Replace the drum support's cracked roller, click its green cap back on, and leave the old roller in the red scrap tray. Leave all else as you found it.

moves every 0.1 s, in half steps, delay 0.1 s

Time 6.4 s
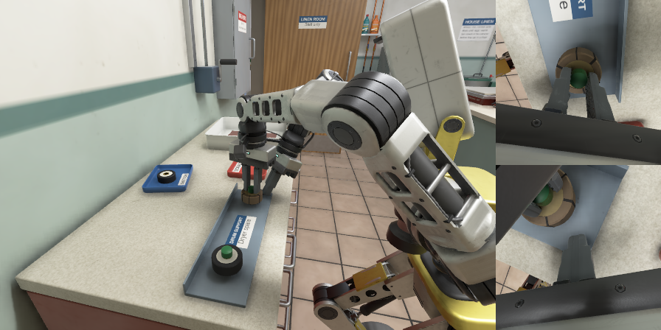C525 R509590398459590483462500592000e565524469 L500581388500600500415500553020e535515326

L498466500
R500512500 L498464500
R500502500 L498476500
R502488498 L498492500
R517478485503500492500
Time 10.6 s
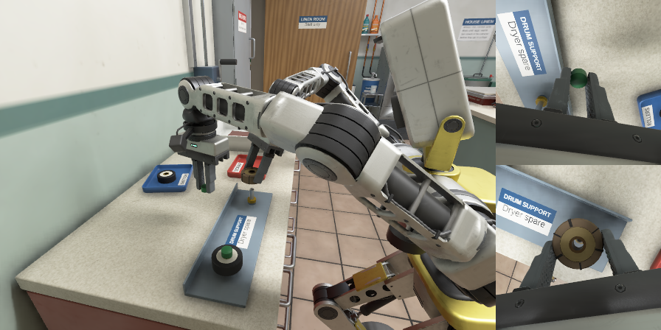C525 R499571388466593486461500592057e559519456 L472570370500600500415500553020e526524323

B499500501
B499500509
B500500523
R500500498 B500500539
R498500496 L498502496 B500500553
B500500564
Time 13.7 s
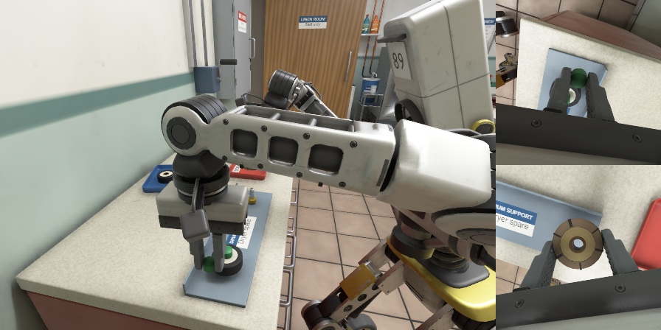C525 R499566402464593489473501596057e544534472 L483571315500600500401500514020e551524294

R498498618502532500500
R498504616502530500500
R498516614500530500500
R499540600500528500500
R498564582502524500500
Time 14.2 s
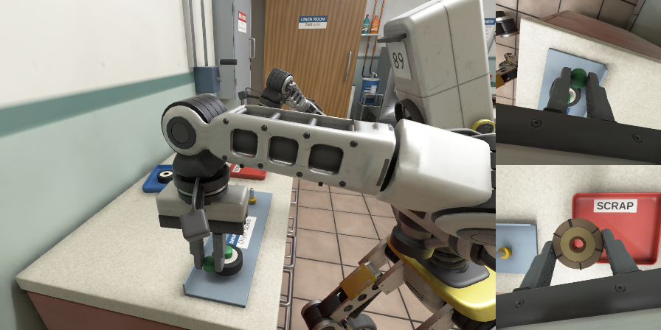C525 R499568432462593500501501600057e553553485 L483570315500600500401500514020e551524293

R498584552502518498500
R500590524
R502572506502504500500
R500548500
R500522498
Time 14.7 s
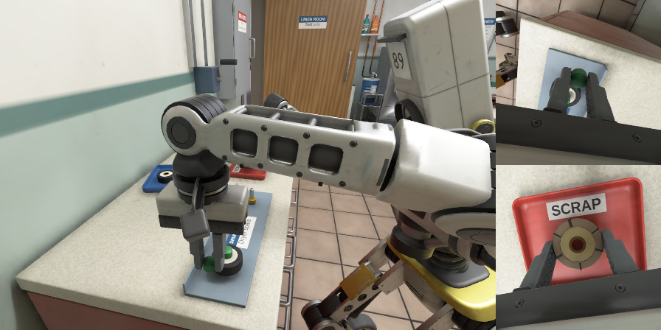C525 R499588445463593506514500599057e561570489 L483570315500600500401500514020e551524293

R500506500
hold
hold
R500500500500500500517
hold
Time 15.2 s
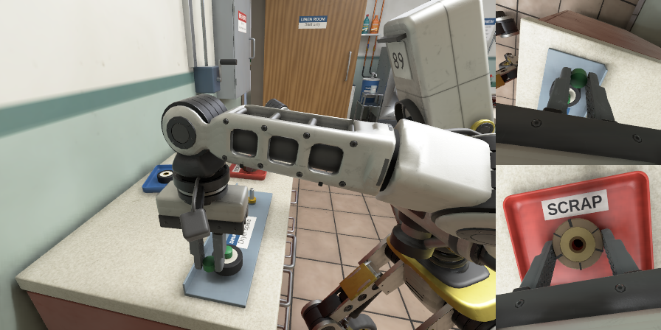C525 R499591444463593506515500599057e562572489 L483570315500600500401500514020e551524294

hold
hold
R500496500
R500470500
R498440500
R494416498
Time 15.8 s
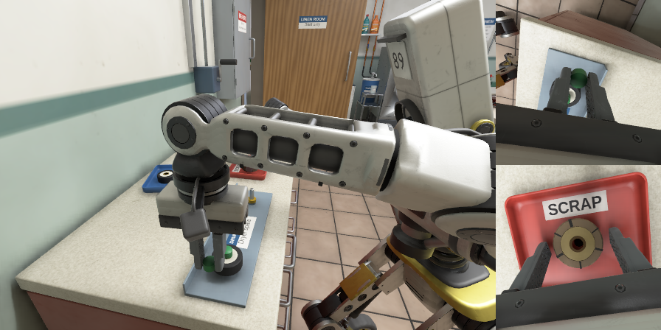C525 R499588445463593506515500599074e561571489 L483570315500600500401500514020e551524294

R482406493
R455418485
R427442477e456420469
R408470472e454426463
R400488469e451438456
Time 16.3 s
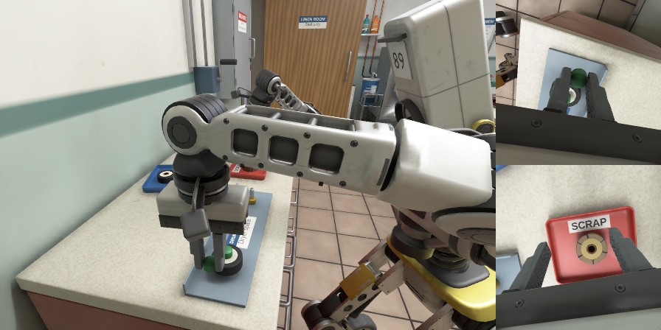C525 R490568442464593506515500599074e552553484 L483570315500600500401500514020e551524294

R396500467e447450452
R396502469e444458446
R396502469e442464440
R396502469e441470432
R396502469e441476426
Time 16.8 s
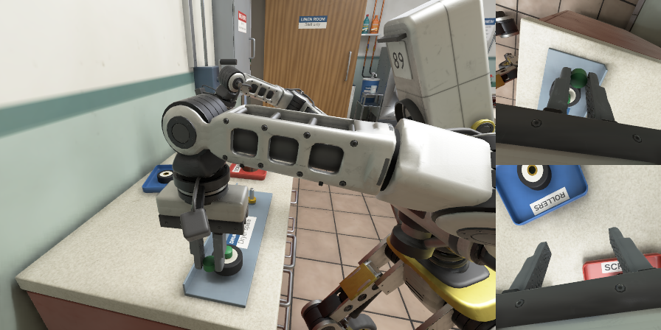C525 R463566433464593506515499599074e537540470 L483570315500600500401500514020e551524294

R396504469
R396512469
R402520471
R429534479
R457540489
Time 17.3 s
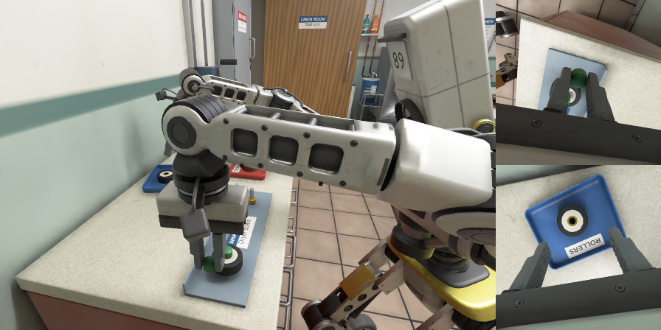C525 R436568425464593506515500599074e520537447 L483570315500600500401500514020e551524293

R480528497
R494512500
R500502500
hold
R500504502
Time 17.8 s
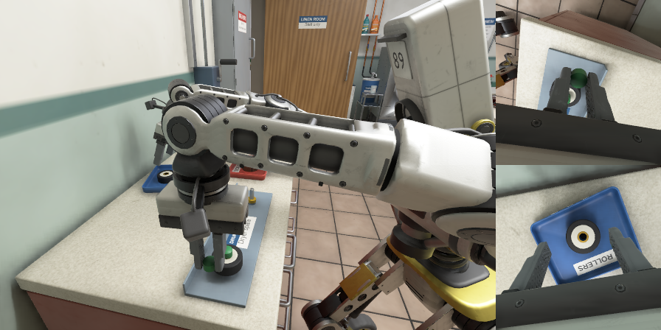C525 R430573423463593506515499599074e517540442 L483570315500600500401500514020e551524293

R500522502
R500544502
R498562504
R498568504
R500558504
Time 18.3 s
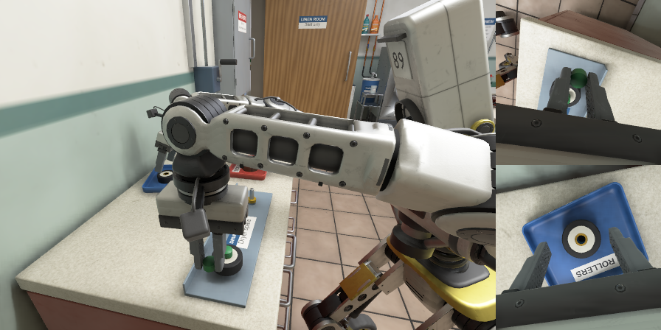C525 R430581423463593506515499599074e517543445 L483570315500600500401500514020e551524294

R500540502
R500520500
hold
hold
hold
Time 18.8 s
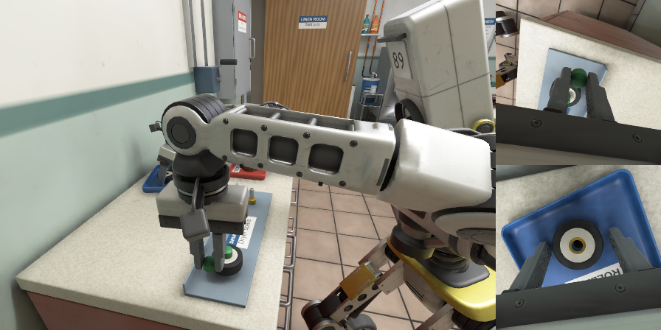C525 R430591424463593506515499599074e517546448 L483570315500600500401500514020e551524293

R500500500498498500460
R500500500498500500460
R502500500500500500460
R500500500500500500490
R500486500500500500490
R500464500500500500490
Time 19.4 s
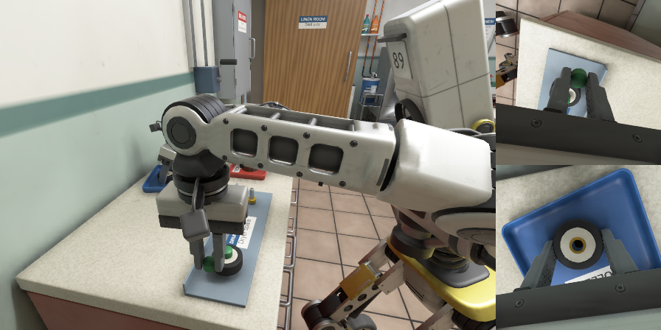C525 R430591424463593505514500599056e517546448 L483570315500600500401500514020e551524293

R500436500
R500418500
R500420500
R500434498
R500458500
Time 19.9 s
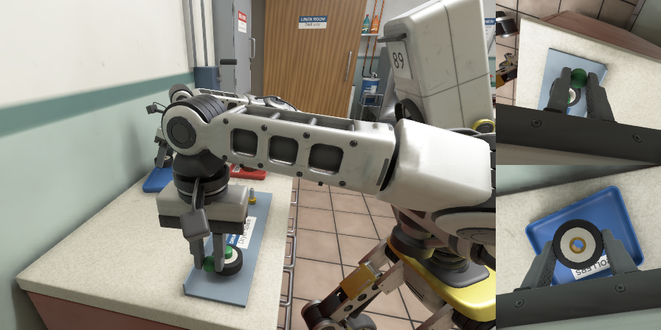C525 R430575424463593505514500599056e517541443 L483570315500600500401500514020e551524294

hold
hold
hold
R500500500
B500500499
B500500491
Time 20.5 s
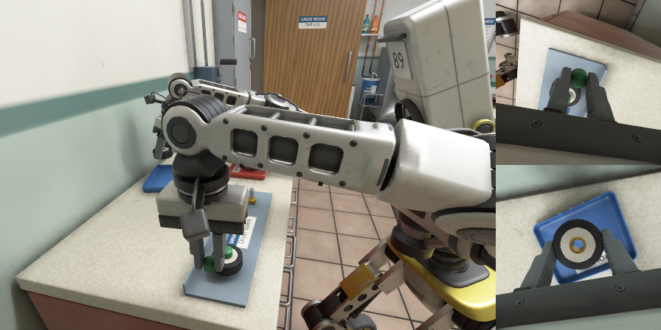C525 R430569424463593505514500599056e517539440 L483570315500600500401500514020e551524294

B500500477
R502500504 L500500502 B500500461
L500500504 B500500447
R502500504 B500500437
B500500430
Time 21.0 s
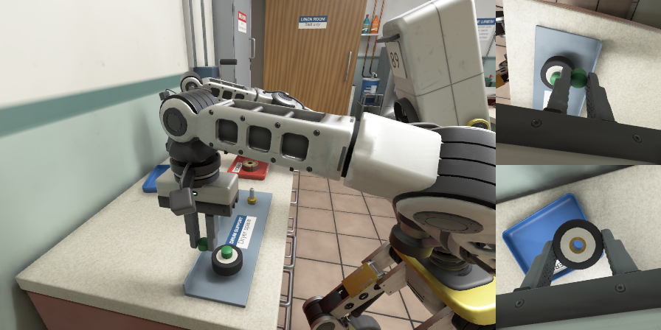C525 R437569442464593509525500597056e525539450 L478570328500600500403500524020e544524300

L500500502 B500500429
B500500432
R500498500 B500500439
B500500450
R500500498 L500500498 B500500464
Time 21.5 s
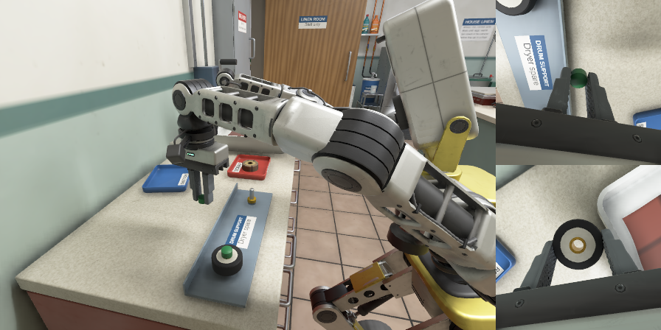C525 R462569483467593518548500588056e549539468 L473570362500600500412500548020e529524318

R498500496 B500500481
L498500496
R496500496 L498500496
R498500498
hold
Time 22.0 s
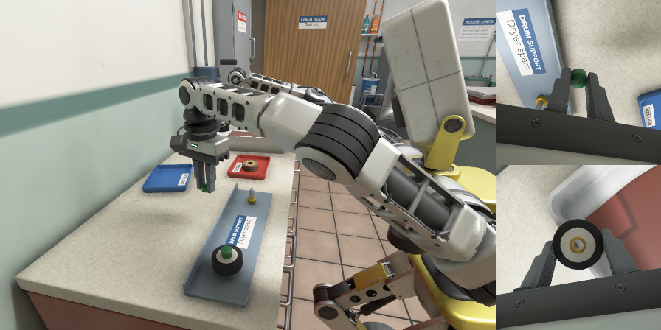C525 R469569492468593520554500584056e555539471 L473570371500600500416500554020e526524323

hold
R508488472500494500500
R516480441500486500500
R524480411500478500500
R529490398500474500500
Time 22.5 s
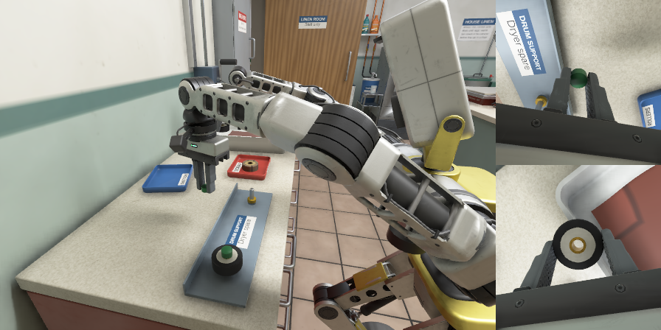C525 R471567486467593519550500587056e558537473 L473570371500600500416500554020e526524323

R532498390500472500500
R532500388498470500500
R532500386498466500500
R532500386498466498500e506488496
R532498388500466498500e501484490
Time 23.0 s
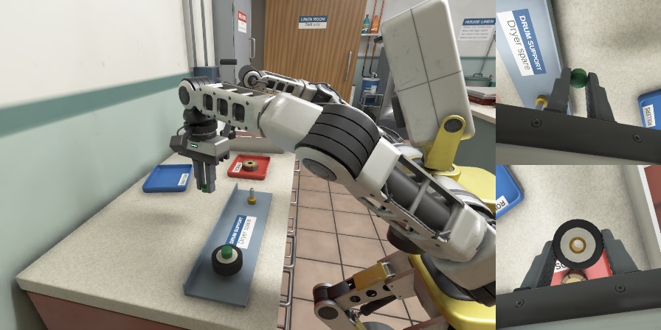C525 R479566457463593510525500597056e564535477 L473570371500600500416500554020e526524323

R532498388500464500500e495488488
R532500388498464500500e491490485
R532500388498466500500
R532500388500466500500
R532500388500468500500
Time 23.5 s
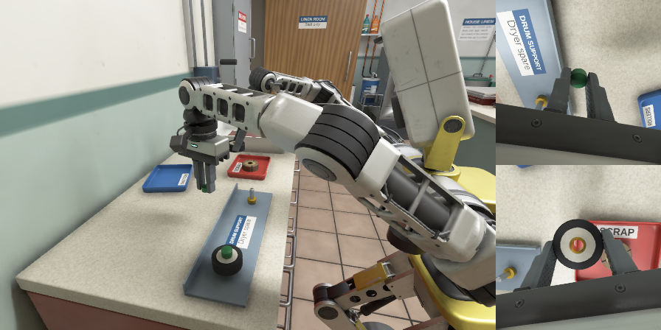C525 R488566427462593498493500600056e562532473 L473570371500600500416500554020e526524323

R534500388498470500500
R534502390498472500500e475482460
R531512394500474500500e473484456
R529524400500478500500e471490456
R521542431500486500500e476504472
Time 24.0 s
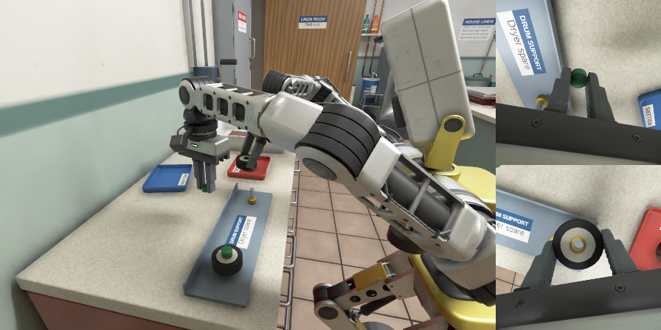C525 R496567398464593488467500594056e556528463 L473570371500600500416500554020e526524323

R510550467e485512491
R503536492e494510500
hold
hold
R500498500
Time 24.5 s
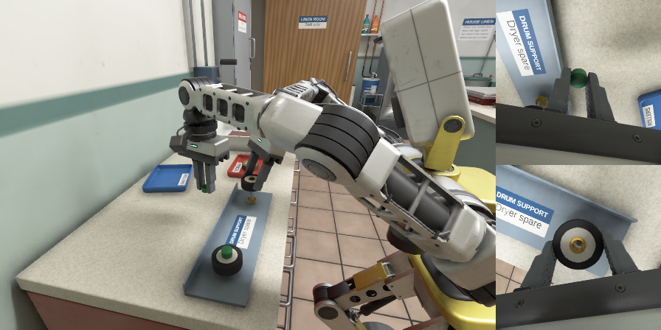C525 R499576388465593485461500592056e552529460 L473570371500600500416500554020e526524323

R500500500
R500508500
R500518500
R500528500
R500532500
R500534500
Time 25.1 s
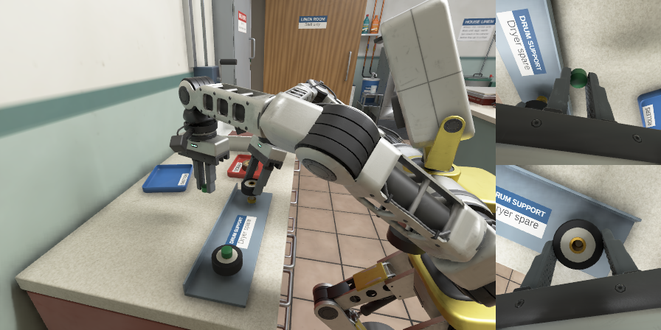C525 R499580388465593486461500592056e551531460 L473570371500600500416500554020e526524323

R500532500
R500522500
hold
hold
R500500500500500500518
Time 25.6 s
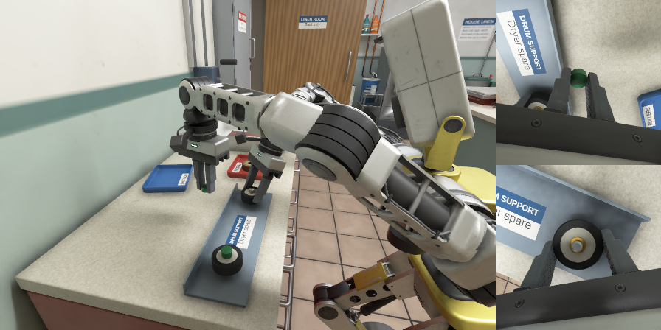C525 R499586388465593486461500592056e550533461 L473570371500600500416500554020e526524323

hold
hold
hold
R500496500
R500474500
R500446502
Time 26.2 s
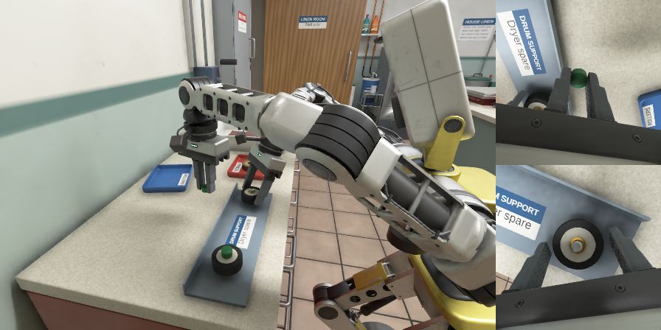C525 R499586388465593486461500592074e550533461 L473570371500600500416500554020e526524323

R505424512
R514420525e529472512 L504500502
R526438552e542482535 L521500513
R537462575e552500558 L542500527
R542484587e557514570 L563502540
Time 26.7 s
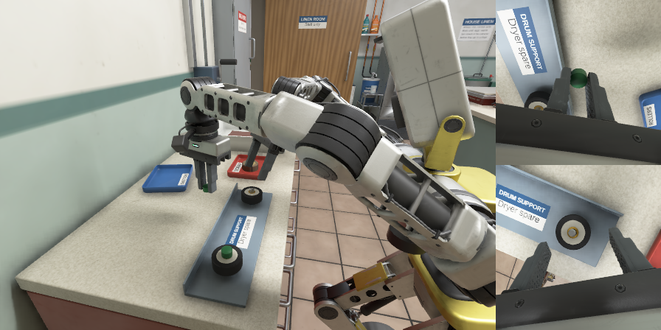C525 R502569394465593486461500592074e557528464 L474571372500600500416500554020e527523323

R544494587e561524570 L575502549
R546500587e564530567 L581502552
R544500585e564532559 L579504550
R535500571e553528546 L565502541
R524502552e538522531 L548502529
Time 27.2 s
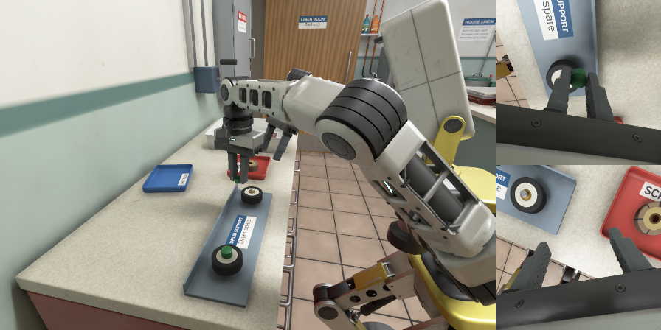C525 R514566417465592485461500592074e573534482 L493571384499600500416500554020e533516324

R512502527 L525500516
hold
R500500500
hold
L498504500
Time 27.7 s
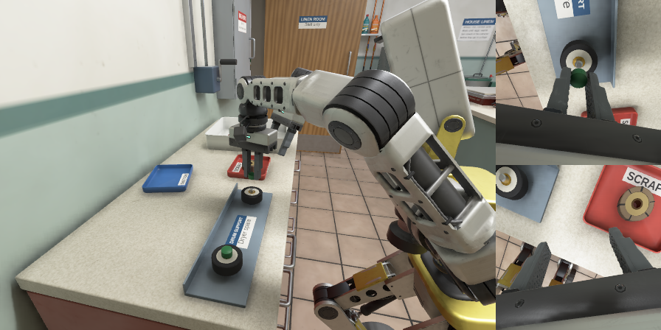C525 R517567424465593485461500592074e578538486 L500571388500600500416500554020e535515325

L498524500
L500544500
L500544500
L500534500
L500526500
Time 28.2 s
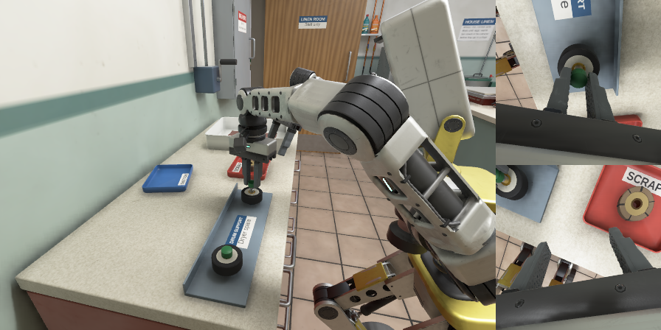C525 R517567424465593485461500592074e578537486 L500578388500600500416500554020e533516325

L500524498
L500524500
L500528500
L500530500
L500528500498500498500
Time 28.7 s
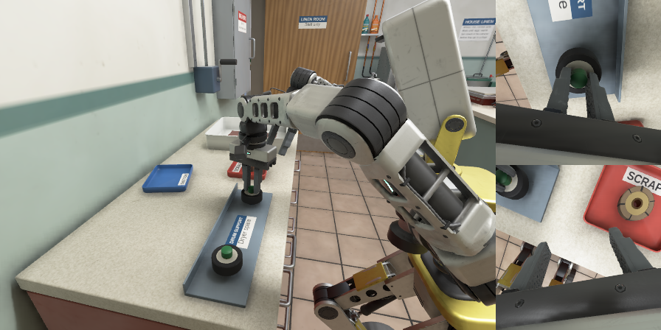C525 R518566424465593485461500592074e578537486 L500582388499600501415499553020e532517324

L500514500
L500504500
L500500500
R500498500
hold
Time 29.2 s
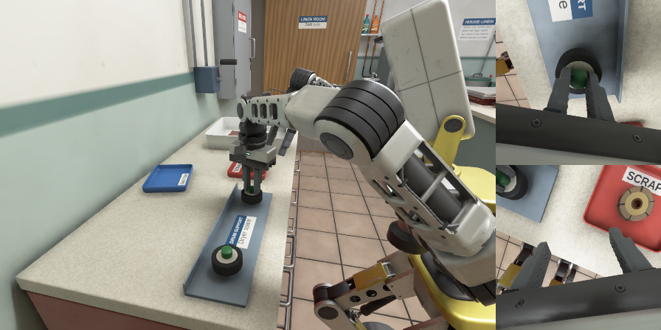C525 R517567424465593485461500592074e578538486 L500582388500600500415500553020e532517324

hold
L500496500
L500494500
L500492500
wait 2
L500492500500500500540
hold
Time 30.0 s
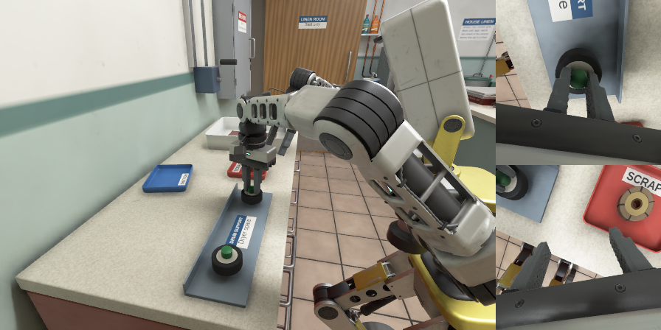C525 R517567424465593485461500592074e578537486 L500582388500600500416500553021e532517324

hold
hold
L500490500e508494505
L500466500
L504440496
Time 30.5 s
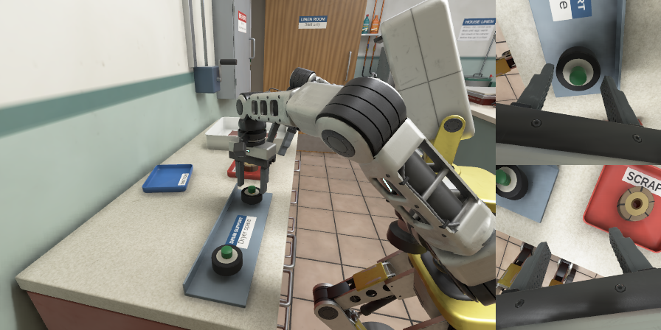C525 R517567424465593485461500592074e578537486 L500579388500600500415500553060e533517325

L509424487
L520428469
L536444450
L540464445e532470442
L533478452
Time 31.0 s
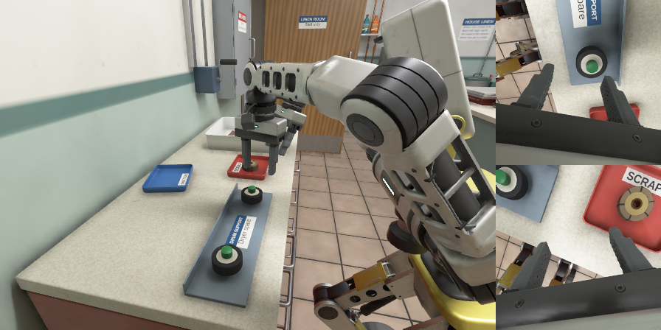C525 R517567424465593485461500592074e578537486 L505562380500600500416500554060e538511318

L522490469
L511498487
L502500496
hold
hold
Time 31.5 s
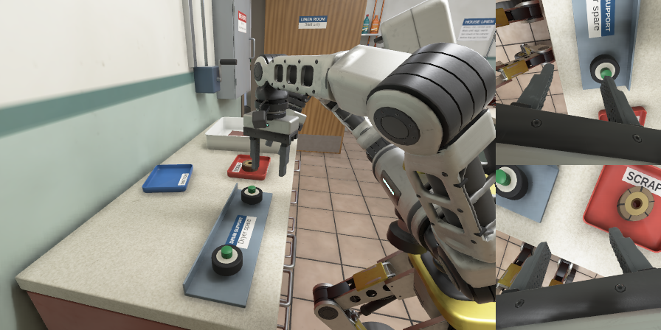C525 R517567424465593485461500592074e578538486 L509560375500600500415500553060e542508311

hold
hold
hold
hold
hold
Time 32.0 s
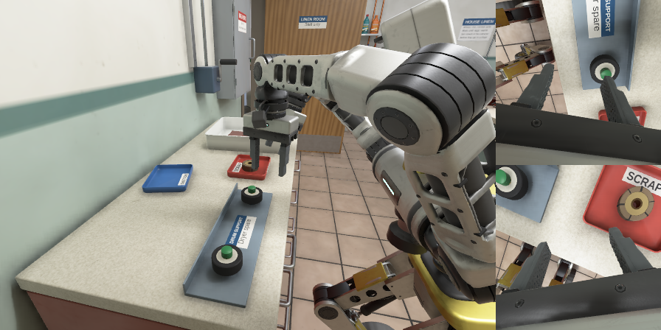C525 R517567424465593485461500592074e578537486 L509560375500600500415500553060e542508311

done
